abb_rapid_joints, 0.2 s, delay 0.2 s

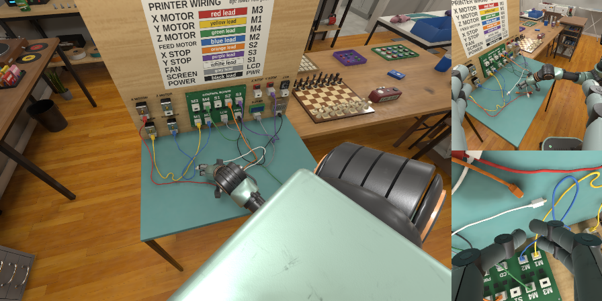R joints -20 5 123 -11 -62 -46, 455 -300 98, 65 -21 -73, 53 81 25, 7, tips 0 -9 142, 12 11 144, -12 19 145. L joints -15 146 117 45 66 147, 429 128 554, 0 -96 -29, -100 0 0, 126, tips 0 75 145, 12 -74 147, -12 -74 147. Torso joints 791. Base. Camera 107 -51 746, 45 -42 -78, -68 -73 0
T_ROB_R: MoveAbsJ [-20.4,4.9,122.9,-10.8,-62.1,-46.4], vmax, fine, tool0;
T_ROB_R: g_MoveTo 7.0;
T_ROB_R: Set_thumb [0.0,-9.2,141.7];
T_ROB_R: Set_index [11.5,10.8,144.1];
T_ROB_R: Set_middle [-11.5,19.0,144.8];
T_ROB_L: MoveAbsJ [-14.8,146.4,116.7,44.6,65.9,147.4], vmax, fine, tool0;
T_ROB_L: g_MoveTo 126.1;
T_ROB_L: Set_thumb [0.0,75.1,145.5];
T_ROB_L: Set_index [11.5,-74.1,146.5];
T_ROB_L: Set_middle [-11.5,-74.1,146.5];
Set_torso [791.0];
Set_base [0.0,0.0,0.0];

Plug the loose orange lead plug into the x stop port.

T_ROB_R: MoveAbsJ [-23.9,3.6,118.8,-13.8,-54.4,-47.2], vmax, fine, tool0;
T_ROB_R: g_MoveTo 20.5;
T_ROB_R: Set_thumb [0.0,-18.7,146.0];
T_ROB_R: Set_index [11.5,18.6,146.6];
T_ROB_R: Set_middle [-11.5,18.3,146.8];
T_ROB_L: MoveAbsJ [-14.9,146.4,116.6,44.7,65.9,147.4], vmax, fine, tool0;
Set_base [0.2,-0.1,0.0];
